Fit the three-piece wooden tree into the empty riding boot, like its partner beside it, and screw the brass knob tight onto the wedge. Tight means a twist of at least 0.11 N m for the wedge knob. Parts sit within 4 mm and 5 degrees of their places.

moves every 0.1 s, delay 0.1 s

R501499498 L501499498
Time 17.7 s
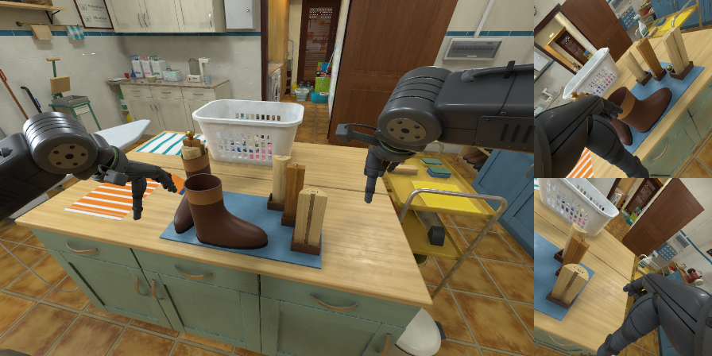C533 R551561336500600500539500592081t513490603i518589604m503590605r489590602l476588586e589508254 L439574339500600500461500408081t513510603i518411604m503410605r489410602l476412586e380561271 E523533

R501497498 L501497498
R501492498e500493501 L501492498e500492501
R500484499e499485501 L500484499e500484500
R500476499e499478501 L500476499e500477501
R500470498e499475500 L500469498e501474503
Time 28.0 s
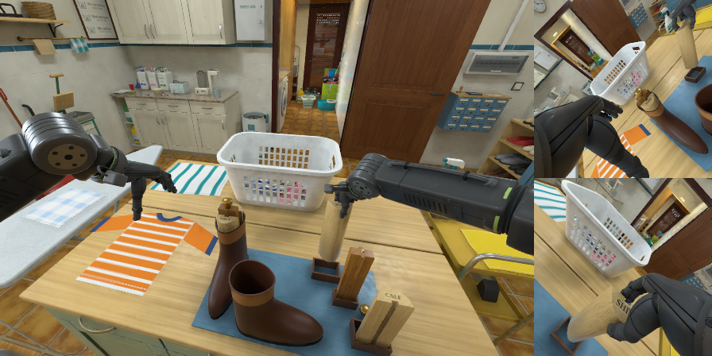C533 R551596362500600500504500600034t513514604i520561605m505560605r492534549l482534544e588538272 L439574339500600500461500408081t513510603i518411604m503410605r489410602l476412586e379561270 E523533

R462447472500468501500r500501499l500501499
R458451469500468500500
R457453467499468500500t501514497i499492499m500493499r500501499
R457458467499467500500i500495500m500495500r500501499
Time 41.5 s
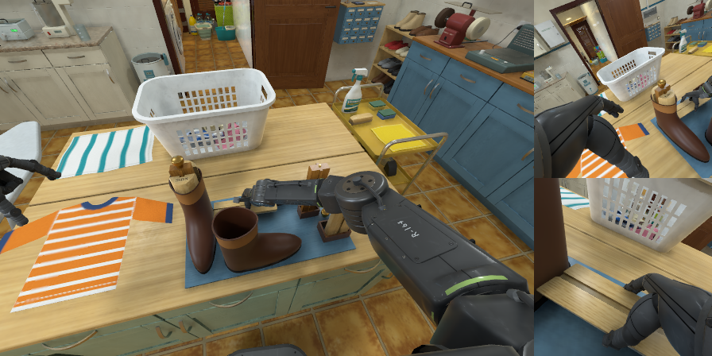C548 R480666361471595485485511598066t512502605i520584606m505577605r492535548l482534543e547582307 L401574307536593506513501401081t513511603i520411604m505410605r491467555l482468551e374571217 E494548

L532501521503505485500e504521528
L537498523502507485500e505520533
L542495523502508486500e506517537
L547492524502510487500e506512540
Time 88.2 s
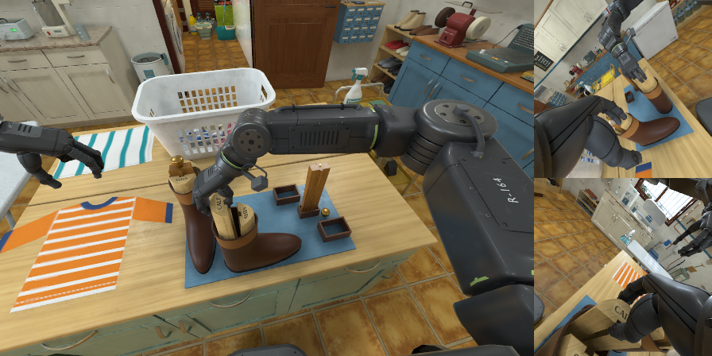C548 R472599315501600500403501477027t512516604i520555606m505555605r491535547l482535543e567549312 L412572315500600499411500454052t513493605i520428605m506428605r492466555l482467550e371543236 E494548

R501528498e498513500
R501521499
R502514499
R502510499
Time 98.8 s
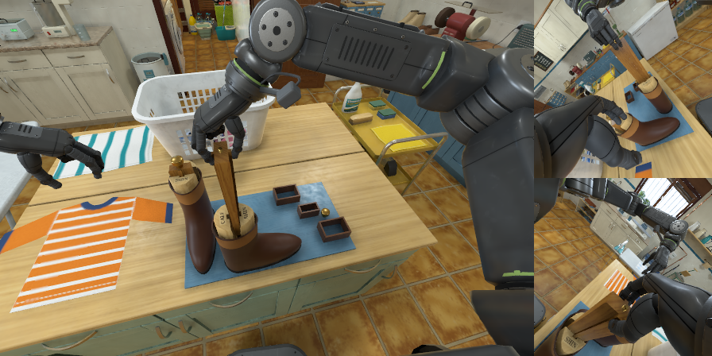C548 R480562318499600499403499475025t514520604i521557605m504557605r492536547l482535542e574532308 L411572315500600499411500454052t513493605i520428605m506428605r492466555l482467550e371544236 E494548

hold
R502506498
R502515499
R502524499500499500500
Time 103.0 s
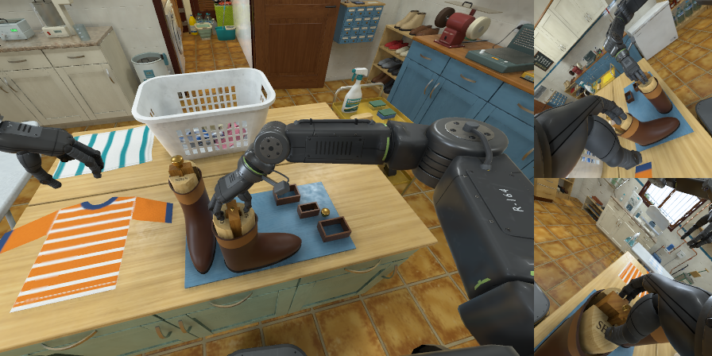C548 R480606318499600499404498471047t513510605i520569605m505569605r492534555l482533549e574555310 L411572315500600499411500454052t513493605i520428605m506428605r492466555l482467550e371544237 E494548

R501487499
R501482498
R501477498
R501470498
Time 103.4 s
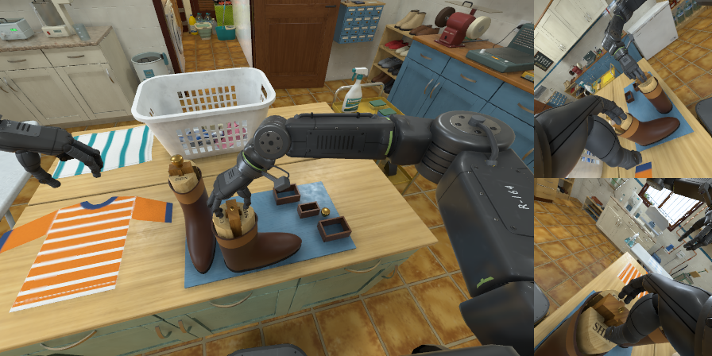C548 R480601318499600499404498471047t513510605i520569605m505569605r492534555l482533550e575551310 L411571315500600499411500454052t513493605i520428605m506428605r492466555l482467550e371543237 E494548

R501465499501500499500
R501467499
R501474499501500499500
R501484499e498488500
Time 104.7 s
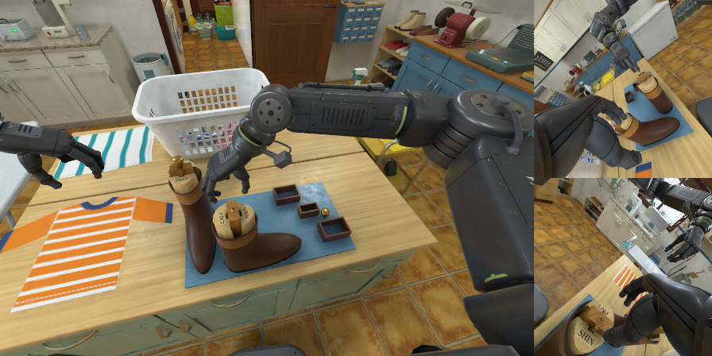C548 R480588318500600500404500471051t513502605i517579606m504552595r492534555l482533550e574544310 L411572315500600499411500454052t513493605i520428605m506428605r492466555l482467550e371544237 E494548

Rt500487498i495510498m501484468
hold
hold
hold
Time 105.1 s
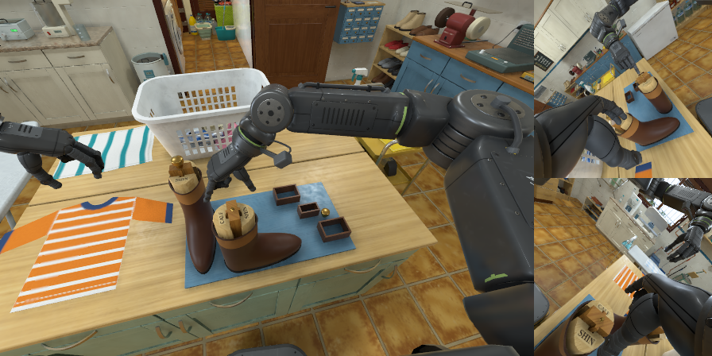C548 R480588318500600500404500471061t513490603i513589604m505536564r492534555l482533550e574544310 L411572315500600499411500454052t513493605i520428605m506428605r492466555l482467550e371544237 E494548

R504500500500503500500t500503501i500498501m500500499
R508499502500506500500t500508501i500492501
R514499506500512500500t500511501i500489501
R519499508500516500500t500512500i500488500
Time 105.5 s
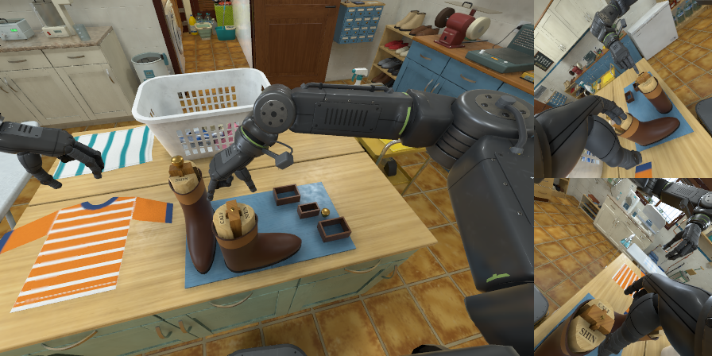C548 R482588319500600500403500477049t513497605i513580605m505536563r492534555l482533550e577544309 L411572315500600499411500454052t513493605i520428605m506428605r492466555l482467550e371544236 E494548

R523500510500520500500t500512500i500488500
R525500511500521500500t500511500i500494500
R525499512500522500500t500507500i500494500
R525499512500523500500t500506500i500495500
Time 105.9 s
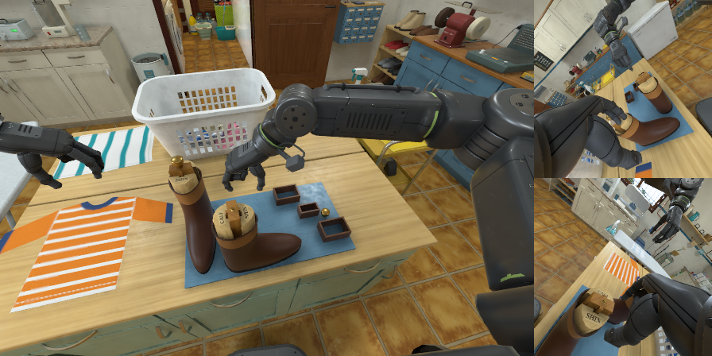C548 R490588323500600500400500502031t513510604i513570605m505536563r492534555l482533550e585542306 L411572315500600499411500454052t513493605i520428605m506428605r492466555l482467550e371544237 E494548

R525499512500523500500t500501500i500498500
R525499512500523500500t500504500i500495500
R526500512500522500500t500499500i500501500e517492488
R526500512500522500500
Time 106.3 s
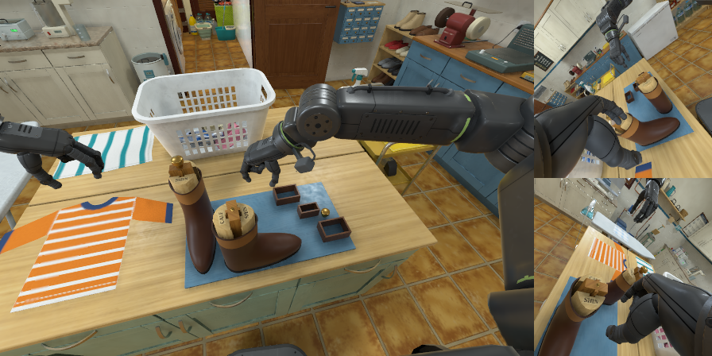C548 R497588327500600500404500527026t513513604i513565605m505536563r492534555l482533550e591541302 L411572315500600499411500454052t513493605i520428605m506428605r492466555l482467550e371544237 E494548

R526499513501523500500
R525499512500523500500
R525499512500523499500
R525500512500522499500
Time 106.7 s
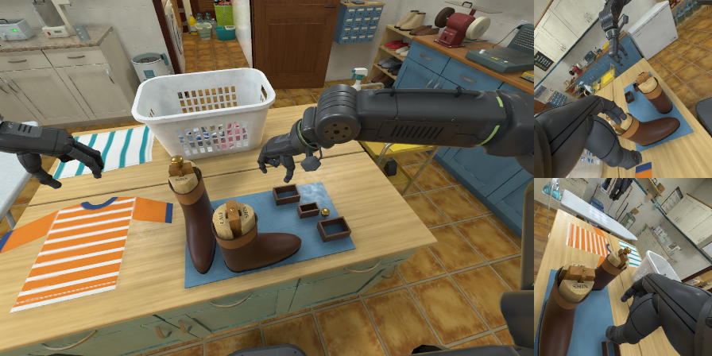C548 R507588332499600500416500555028t513511604i513568605m505536563r492534555l482533550e598538297 L411572315500600499411500454052t513493605i520428605m506428605r492466555l482467550e371544237 E494548

R525499512501522499500
R525499512501523500500
R525499512500523500500
R525500512500523500500
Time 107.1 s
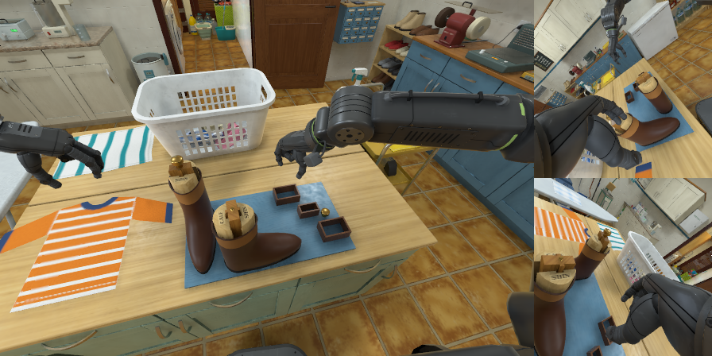C548 R515588337500600500435500576028t513511604i513568605m505536563r492534555l482533550e602539294 L411572315500600499411500454052t513493605i520428605m506428605r492466555l482467550e371544237 E494548

R525500513500523500500e506497494
R525500512500522499500
R525499512500522499500
R525499512500523499500
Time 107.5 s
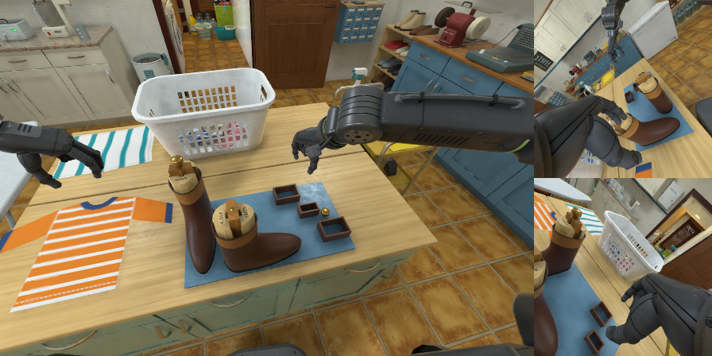C548 R524588342500600499458500591028t513511604i513568605m505536563r492534555l482533550e604538292 L411572315500600499411500454052t513493605i520428605m506428605r492466555l482467550e371544237 E494548

R525499512501523500500
R525499512501523500500
R525499512501523500500
R525499512500523499500
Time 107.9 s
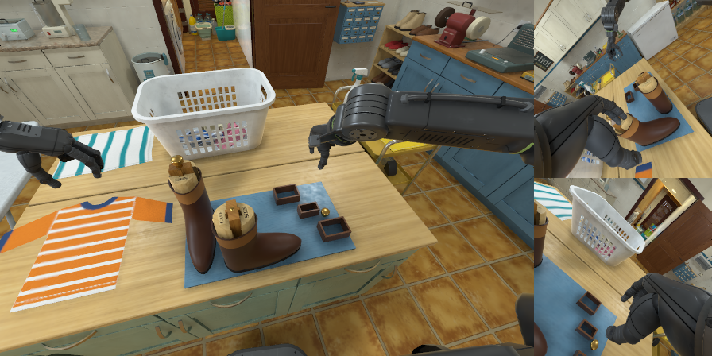C548 R533588346500600500485500599028t513511604i513568605m505536563r492534555l482533550e606538290 L411572315500600499411500454052t513493605i520428605m506428605r492466555l482467550e371544237 E494548

R525500512500522499500e497492501
R525500512500522499500e496487501
R525499512500523500500e495484501
R525500512500523500500e493484502
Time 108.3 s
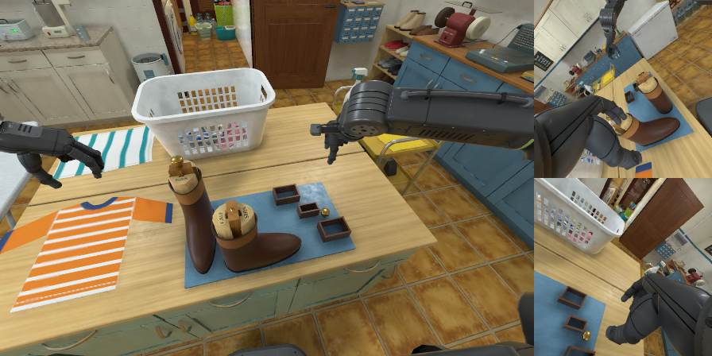C548 R541588351500600500512500599028t513511604i513568605m505536563r492534555l482533550e605535290 L411572315500600499411500454052t513493605i520428605m506428605r492466555l482467550e371544237 E494548

R525502512500523500500e492486503
R524506512501522499500e491487504
R524519512500522499500e489490507
R522534511500520499500e486499512
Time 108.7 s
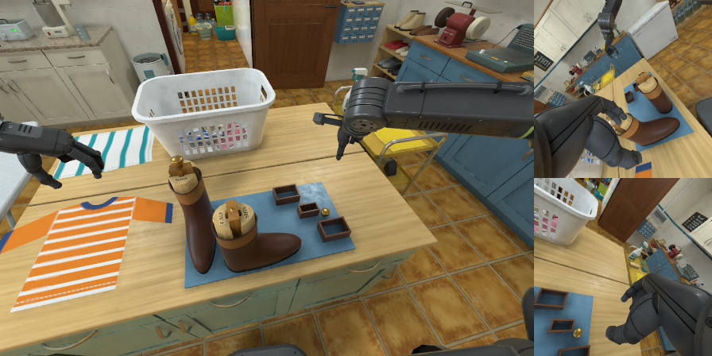C548 R549591356500600500538500592028t513511604i513568605m505536562r492534555l482533550e602531291 L411572315500600499411500454052t513493605i520428605m506428605r492466555l482467550e371544237 E494548

R518550508500516500500e488512514
R512560505501510500500e488521516
R507565502501505500500e491532515
R503567500
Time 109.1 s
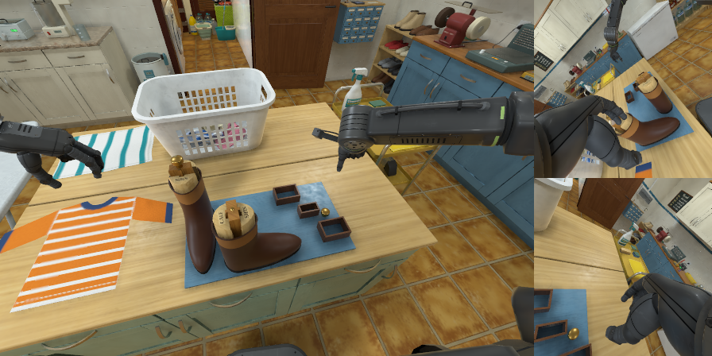C548 R554610358500600500552500585028t513511604i513568605m505536562r492534555l482533550e599536296 L411572315500600499411500454052t513493605i520428605m506428605r492466555l482467550e371544237 E494548

R502568498
R500567498
R500567498
R500566498
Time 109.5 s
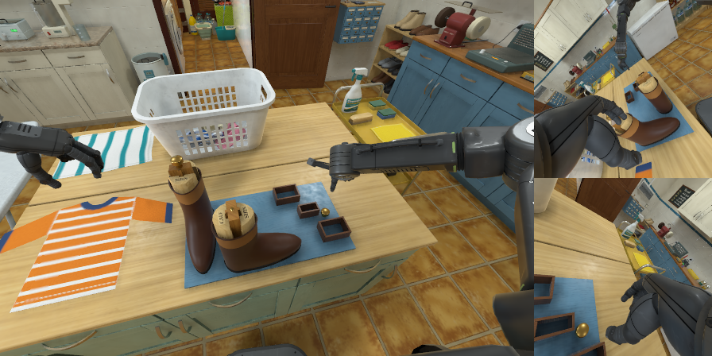C548 R555630358500600499553500585028t513511604i513568605m505536563r492534555l482533550e596546299 L411572315500600499411500454052t513493605i520428605m506428605r492466555l482467550e371544237 E494548

R500564498
R500560498
R500548498
R500534498
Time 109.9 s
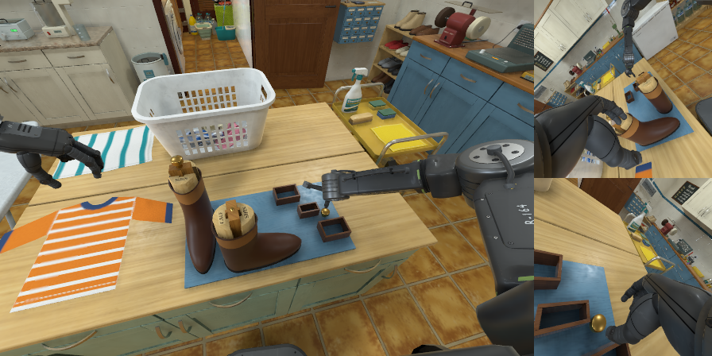C548 R555655358500600499553500585028t513511604i513568605m505536563r492534555l482533550e589563302 L411572315500600499411500454052t513493605i520428605m506428605r492466555l482467550e371544236 E494548

R500518498
R500508498
hold
hold
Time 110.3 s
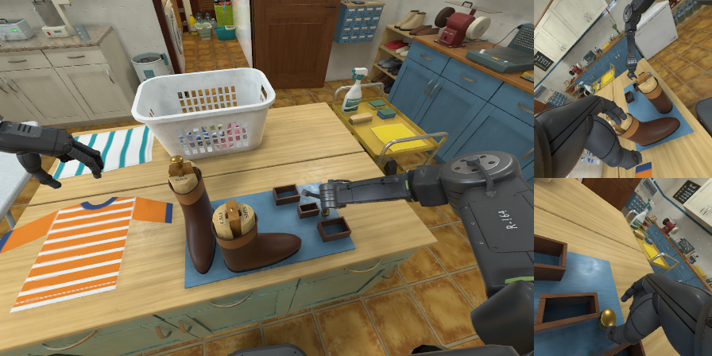C548 R555659358500600500553500585028t513511604i513568605m505536563r492534555l482533550e588566303 L411572315500600499411500454052t513493605i520428605m506428605r492466555l482467550e371544237 E494548

hold
R501504498
R501510498
R501515497
R500518498t500503500i500497500
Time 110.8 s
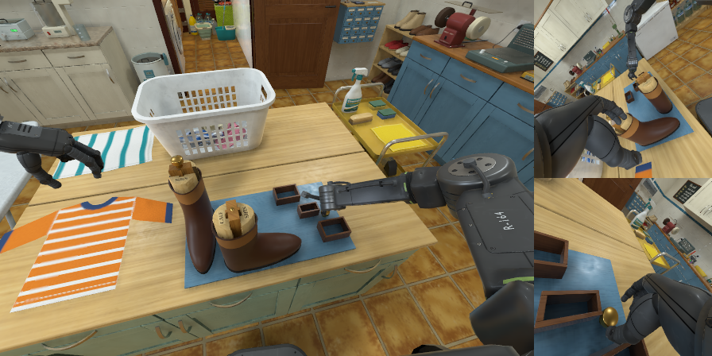C548 R555662358500600500552500585028t513511604i513568605m505536563r492534555l482533550e587568303 L411572315500600499411500454052t513493605i520428605m506428605r492466555l482467550e371544237 E494548

R501517498t500505500i500495500
R501515499t500505500i500495500
R501509499t500505500i500495500
Rt500504500i500495500
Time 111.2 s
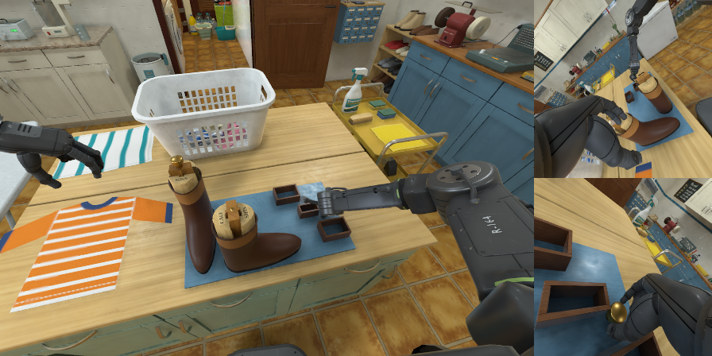C548 R555668358500600500553500585021t513516605i513563605m505536562r492534555l482533550e585572302 L411572315500600499411500454052t513493605i520428605m506428605r492466555l482467550e371544236 E494548

Rt500504500i500495500
Rt500504500i500495500
Rt500500499i500499500
Rt500505499i500494499m500500499
Rt501511498i502488497m500500497r500500498l500500498
Rt501515497i502485496
Rm500500497r500500497
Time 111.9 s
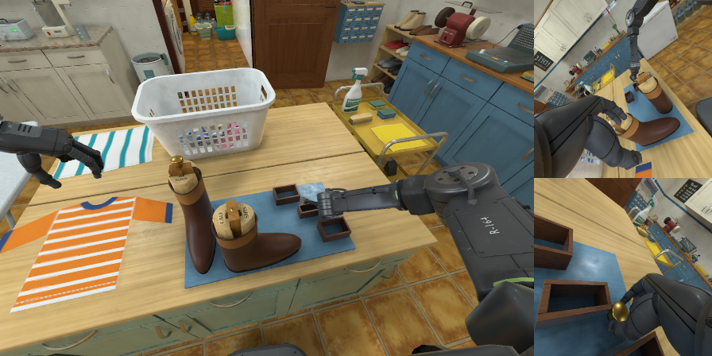C548 R555668358500600500552500585016t513519604i513559605m505536561r492534555l482533549e585572302 L411572315500600499411500454052t513493605i520428605m506428605r492466555l482467550e371544236 E494548

Rt501515496i502485496m500500497l501500498
Rr500500498
R500499499m500500497r500500498l501500498
R500492499r500500498l500500498
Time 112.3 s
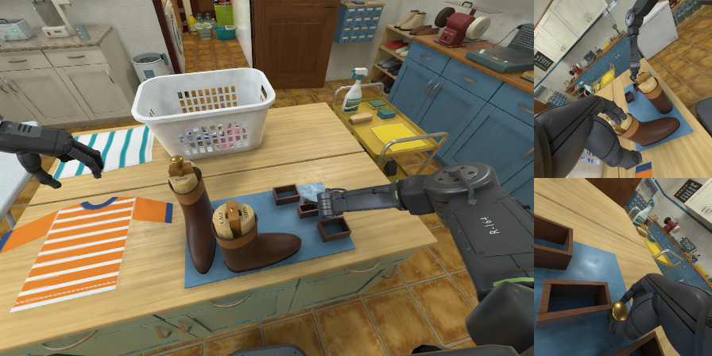C548 R555668358500600500553500585015t513520604i514559605m505536557r492534552l483533547e585572302 L411572315500600499411500454052t513493605i520428605m506428605r492466555l482467550e371544236 E494548

R500482499
R501466499m500500498r499500498l500500498
R501452499
R501441499
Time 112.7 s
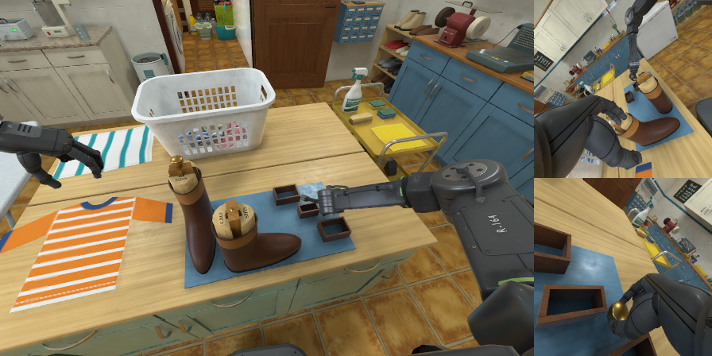C548 R555661357500600500553500585015t513520604i514559605m505536555r492533549l482533544e589567301 L411572315500600499411500454052t513493605i520428605m506428605r492466555l482467550e371544236 E494548

R501436499m500501499r500501499l500501499e519464495
R501434500e517464494
R501433500e514464494
R501433499e514466492 Le500500502
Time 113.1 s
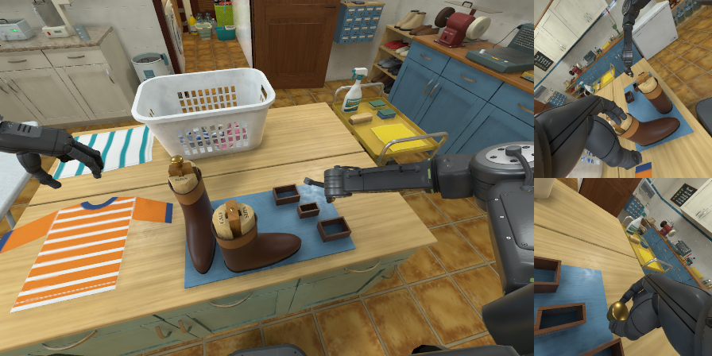C548 R555639358500600500552500585015t513520604i514559605m505537553r492534548l482534543e596554299 L411572315500600499411500454052t513493605i520428605m506428605r492466555l482467550e371544237 E494548

R500433499e512467491
R499433498t502514497r500501499l500501500e511468490
R497432498500499500500e507463491 Le501497500
R493433495500496500500e501457492
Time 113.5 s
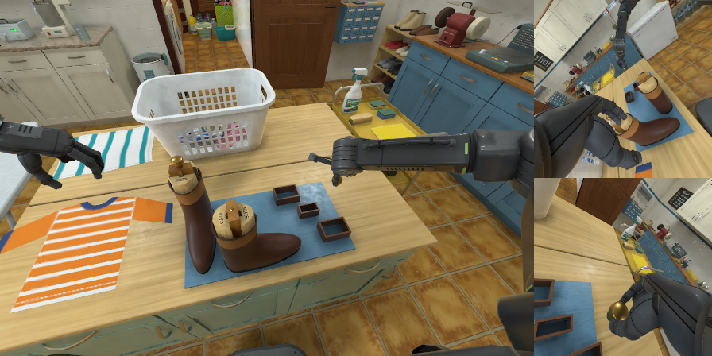C548 R554616358500600500552500585015t513520604i514559605m505537553r492535548l482534543e601543295 L411572315500600499411500454052t513493605i520428605m506428605r492466555l482467550e371544237 E494548

R488435492499493500500e497455492
R478443487499488499500e498463492
R470453482499483499500e494469494
R463469479500479500500e491473497
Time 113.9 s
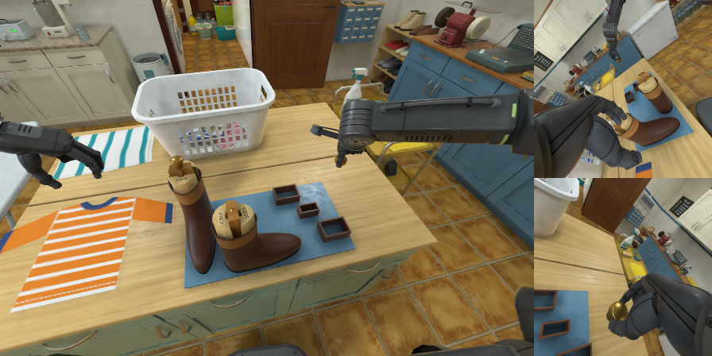C548 R549595355500600500544500590015t513520605i514558605m505537553r492535547l482535543e600529293 L411572315500600499411500454052t513493605i520428605m506428605r492466555l482467550e371543236 E494548

R461483478500478500500e490480500
R460493477500478500500e489488504
R460498477499478500500e488495507
R460500477499477500500e490497507
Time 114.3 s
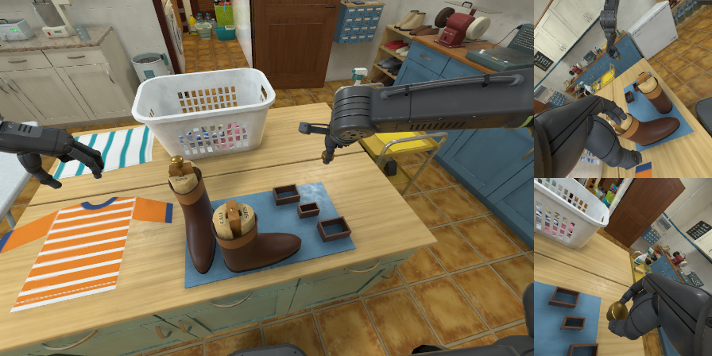C548 R535589348501600501519499598015t513520605i514558605m505537553r492535547l482535543e597524293 L411572315500600499411500454052t513493605i520428605m506428605r492466555l482467550e371543237 E494548

R460501477499477501500e489502509
R460501477500477501500
R460500477500477501500
R460500477500477501500
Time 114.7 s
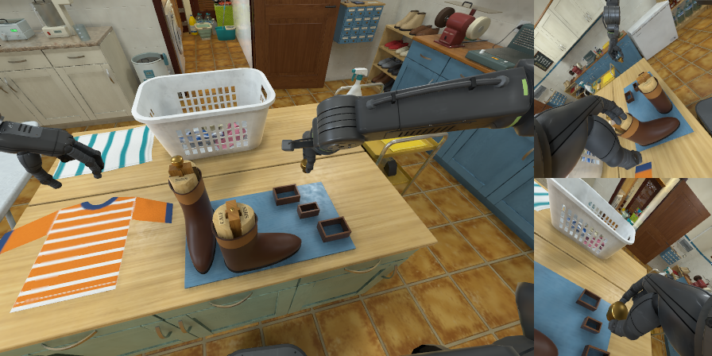C548 R521590340501600500492500600015t513520605i514558605m505537553r492535547l482535543e593524296 L411572315500600499411500454052t513493605i520428605m506428605r492466555l482467550e371543236 E494548

R460501476500477501500
R459501477500477501500
R460501477500478501500e478497511
R460500477500478501500e476495510
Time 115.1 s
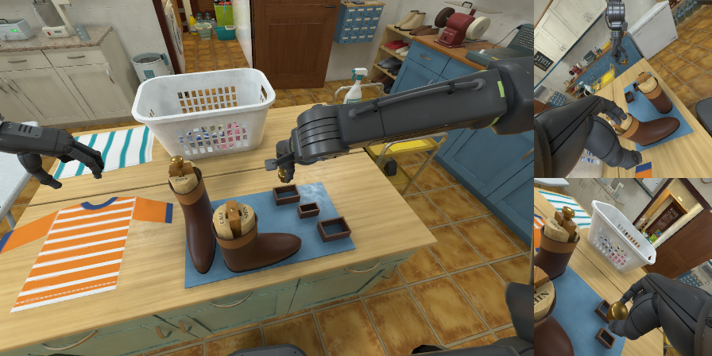C548 R507590332501600500465500594015t513520605i514558605m505537553r492535547l482535543e586524300 L411572315500600499411500454052t513493605i520428605m506428605r492466555l482467550e371543237 E494548

R460500476500477500500t503515496i501485496r500501500
R460500476499477500500
R461501477499477501500
R462500478500479501500
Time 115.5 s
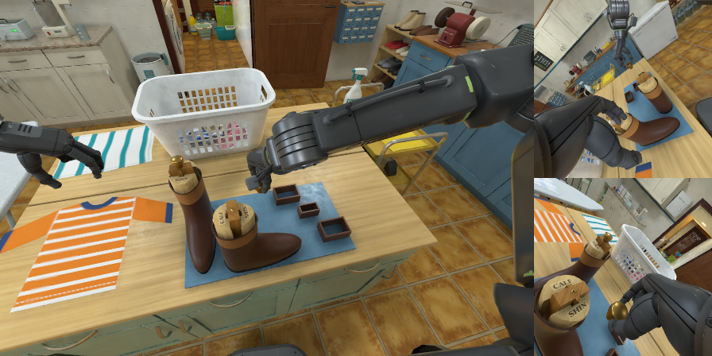C548 R493590325501600500441501581015t515520605i513558605m505537553r492536547l482535543e578522304 L411572315500600499411500454052t513493605i520428605m506428605r492466555l482467550e371543237 E494548

R466501480500480501500t500515496
R473503484500485501500
R483505489500489501500e485503505
R492504494
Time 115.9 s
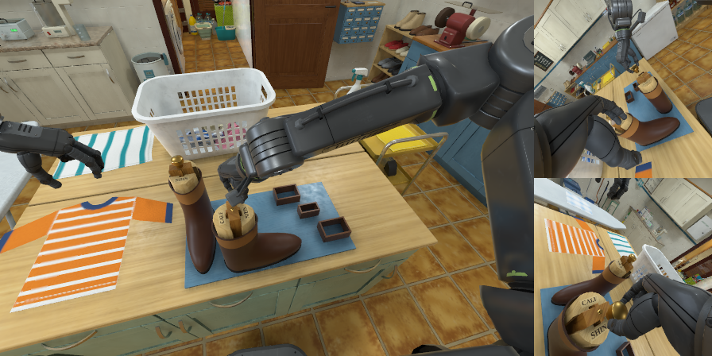C548 R481591318501600500425500566015t515520605i513558605m505537553r492536547l482535543e570523307 L411572315500600499411500454052t513493605i520428605m506428605r492466555l482467550e371543236 E494548

R498502497
hold
hold
Rt499515496
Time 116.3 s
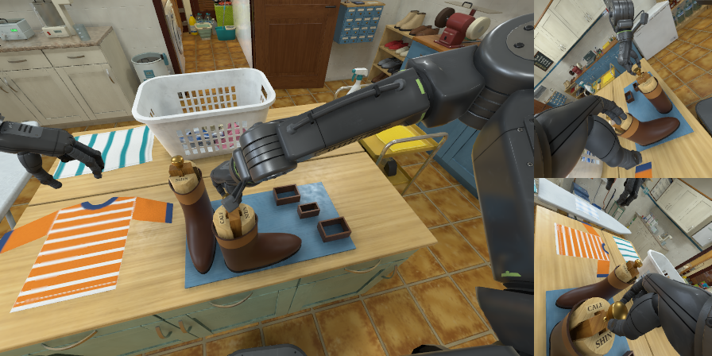C548 R480593318500600500423500563015t515520605i513558605m505537553r492536547l482535543e569523307 L412572315500600499411500454052t513493605i520428605m506428605r492466555l482467550e371543236 E494548

hold
R502501498
R502503498
R503505498
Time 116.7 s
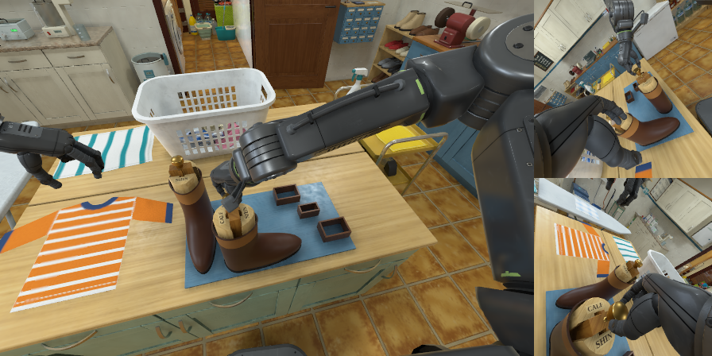C548 R480593318500600500423500563015t513520604i513558605m505537553r492536547l482535543e570524307 L411572315500600499411500454052t513493605i520428605m506428605r492466555l482467550e371543236 E494548

R502505499
R502505499
R501504499
R501504499
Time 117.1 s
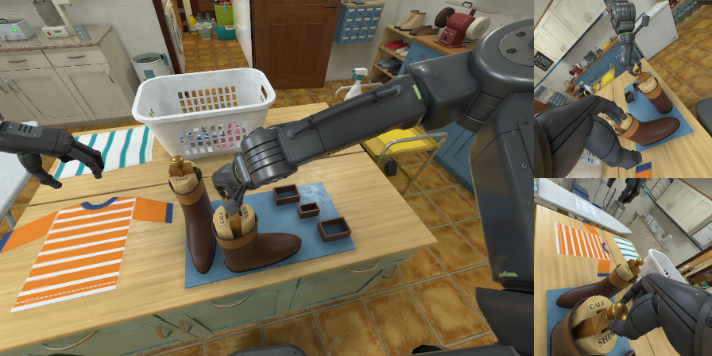C548 R480595318500600500423500563015t513520604i513558605m505537553r492536547l482535543e569525307 L411572315500600499411500454052t513493605i520428605m506428605r492466555l482467550e371543236 E494548

R501504499
hold
R501499499
hold
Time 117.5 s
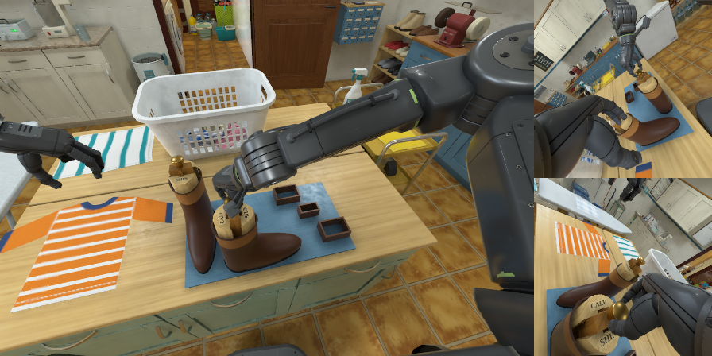C548 R480596318500600500423500563015t513520604i513558605m505537553r492536547l482535543e569526308 L411572315500600500411500454052t513493605i520428605m506428605r492466555l482467550e371543237 E494548

hold
hold
hold
hold
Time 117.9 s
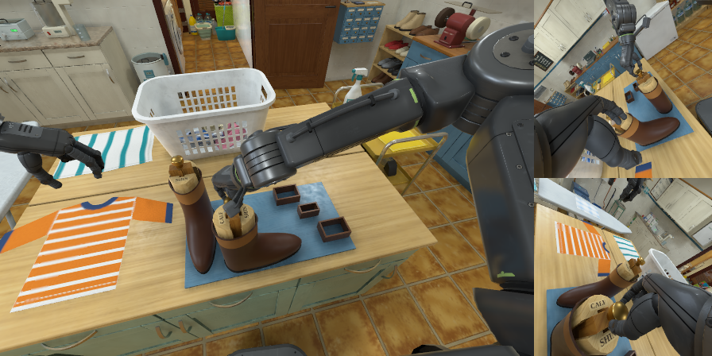C548 R480596318500600500423500563015t513520604i513558605m505537553r492536547l482535543e569526308 L411572315500600499411500454052t513493605i520428605m506428605r492466555l482467550e371543237 E494548

R502499499
Rt500502499i500498499m500500501r500500501l500500501
Rt500495500i500505500m500500502r500499502
Rt496496500i503504500m500500503r500499502l500499502
Rt490499500i510501500r500500502
Rt485504500i515496500m500500502r500500502l501499502
Rt485508500i513493500
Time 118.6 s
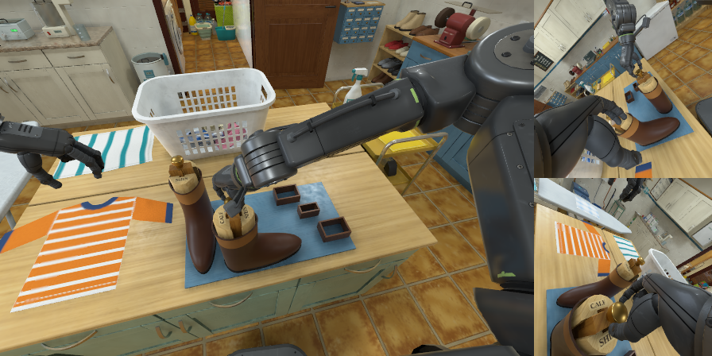C548 R480596318500600500423500563021t509516604i517562605m505537556r492535550l482534545e570526308 L411572315500600499411500454052t513493605i520428605m506428605r492466555l482467550e371543237 E494548

Rt493509500i506492500m500500501
Rt503512500i498489499m500500501r500500501
Rt511515499i492485496l500500501
Rt512515498i491485495m500500501
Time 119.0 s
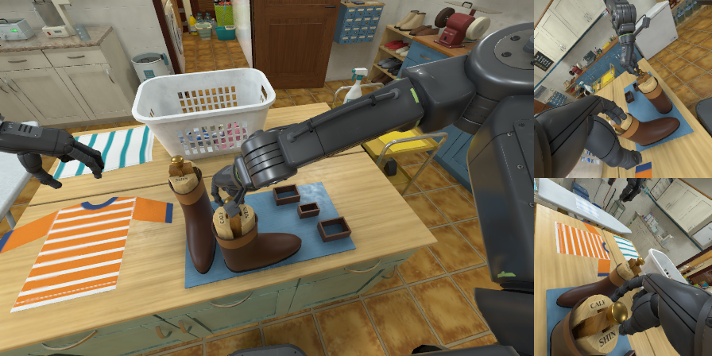C548 R480596318500600500423500563006t498526605i528552605m505537557r492535551l482534546e570526308 L411572315500600499411500454052t513493605i520428605m506428605r492466555l482467550e371543237 E494548

Rt514510499i493488496
Ri493489496
Rt515510498i493488495
Rt514512497i492488495m500500501
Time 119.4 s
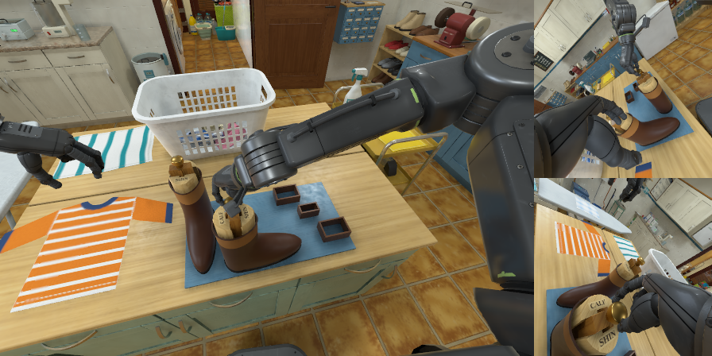C548 R480596318500600500423500563007t500525605i526553606m505537558r492535552l482534547e569526308 L411572315500600499411500454052t513493605i520428605m506428605r492466555l482467550e371543237 E494548

Rt514513496i492487495r500500501
Rt514515495i492487495
Rt513516495i494486495
Rt511518495i496485495
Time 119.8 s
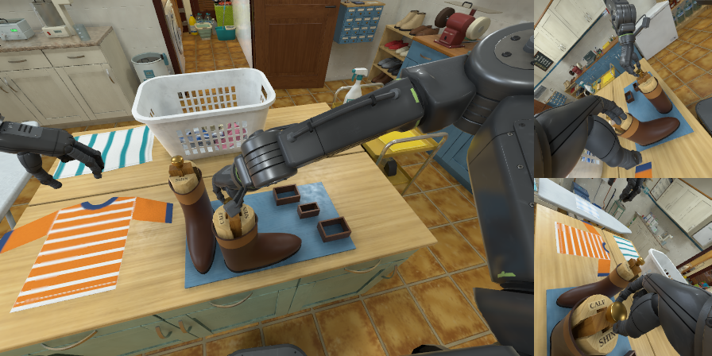C548 R480596318500600500423500563014t509520605i517557606m505537559r492535552l482534547e570526308 L411572315500600499411500454052t513493605i520428605m506428605r492466555l482467550e371543236 E494548

hold
Rt502498500i498503500
Rt500496499i498506500
Rt498496499i501505500
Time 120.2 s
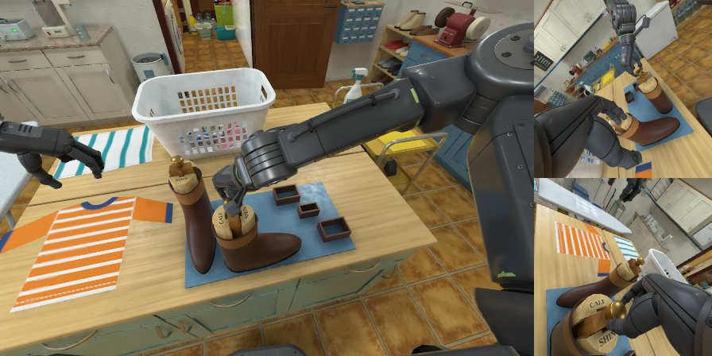C548 R480596318500600500423500563017t515519605i512560606m505537559r492535553l482534547e570526308 L411572315500600499411500454052t513493605i520428605m506428605r492466555l482467550e371543236 E494548

Rt492498500i507502500
Rt485502500i513497500
Rt483507500i516493500
Rt488509500i510492500
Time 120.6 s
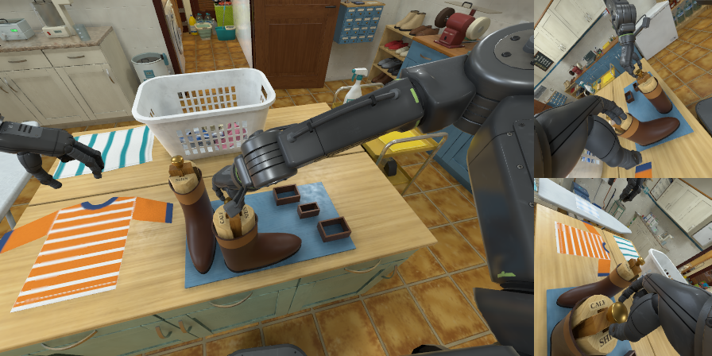C548 R480596318500600500423500563020t504517605i522561606m505537559r492535553l482534547e570526308 L411572315500600499411500454052t513493605i520428605m506428605r492466555l482467550e371543237 E494548

Rt499511500i502490499
Rt508515499i494486497
Rt512516498i491484495
Rt514510499i493488496
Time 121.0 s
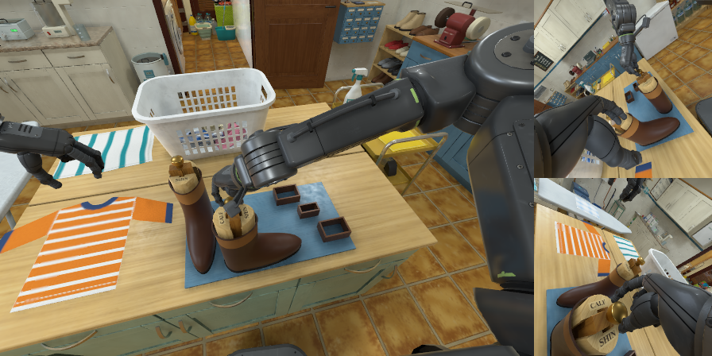C548 R480596318500600500423500563005t498527605i528552605m505537559r492535553l482534547e569526308 L411572315500600499411500454052t513493605i520428605m506428605r492466555l482467550e371543237 E494548

Ri493488496
Rt514510498i492488495
Rt514511497i491488495
Rt514512496i491488494
